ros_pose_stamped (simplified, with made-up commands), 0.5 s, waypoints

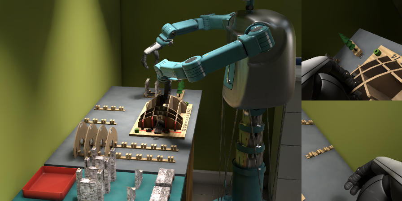R 501 -358 194, 0 0 -100, 100 1 0, 26, tips 15 27 124, 24 67 126, 7 67 126. L 425 -134 85, 6 -10 -99, 18 98 -9, 0, tips 15 -38 125, 25 -53 125, 7 -53 126. Base. Camera 563 2150 817, -2 -95 -31, -100 3 0
right_pose: {position: {x: 0.5006, y: -0.3580, z: 0.1941}, orientation: {x: 0.704, y: 0.710, z: -0.001, w: 0.000}}
right_gripper: {position: 0.0255}
right_thumb: {thumb_x: 0.0151, thumb_y: 0.0266, thumb_z: 0.1243}
right_index: {index_x: 0.0235, index_y: 0.0670, index_z: 0.1257}
right_middle: {middle_x: 0.0065, middle_y: 0.0672, middle_z: 0.1255}
left_pose: {position: {x: 0.4250, y: -0.1344, z: 0.0851}, orientation: {x: 0.090, y: 0.994, z: -0.047, w: 0.032}}
left_gripper: {position: 0.0003}
left_thumb: {thumb_x: 0.0151, thumb_y: -0.0379, thumb_z: 0.1246}
left_index: {index_x: 0.0245, index_y: -0.0531, index_z: 0.1255}
left_middle: {middle_x: 0.0067, middle_y: -0.0533, middle_z: 0.1258}
base: {forward: 0.0000, left: 0.0000, turn_left: 0.000}

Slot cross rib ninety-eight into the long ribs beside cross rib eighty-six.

right_pose: {position: {x: 0.5007, y: -0.3580, z: 0.1941}, orientation: {x: 0.704, y: 0.710, z: -0.001, w: 0.000}}
right_gripper: {position: 0.0258}
right_thumb: {thumb_x: 0.0152, thumb_y: 0.0263, thumb_z: 0.1243}
right_index: {index_x: 0.0235, index_y: 0.0671, index_z: 0.1257}
right_middle: {middle_x: 0.0065, middle_y: 0.0671, middle_z: 0.1255}
left_pose: {position: {x: 0.4262, y: -0.1332, z: 0.1206}, orientation: {x: 0.088, y: 0.995, z: -0.046, w: 0.032}}
left_gripper: {position: 0.0143}
left_thumb: {thumb_x: 0.0150, thumb_y: -0.0312, thumb_z: 0.1248}
left_index: {index_x: 0.0239, index_y: -0.0617, index_z: 0.1256}
left_middle: {middle_x: 0.0066, middle_y: -0.0620, middle_z: 0.1259}
